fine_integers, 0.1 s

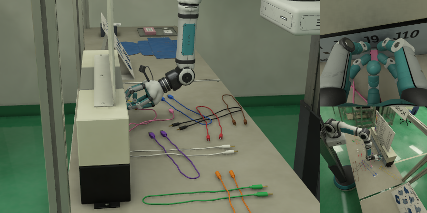R 638 -189 67, 90 10 -43, -35 -43 -83, 24, tips 0 -24 146, 23 -8 147, 10 12 146, 13 -17 93, -13 -3 145. Base. Camera 724 1569 716, -11 -93 -35, -99 12 0
63797,-18902,6716,-19213,11241,-11297,2404,0,-2380,14630,2344,-752,14667,955,1151,14565,1268,-1712,9348,-1286,-304,14466,0,0,0

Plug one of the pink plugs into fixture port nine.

64137,-18813,6870,-20034,11110,-11855,914,0,-2401,14640,2353,-711,14642,3,279,13908,1250,-1734,9368,-144,163,13716,-16,-1,0
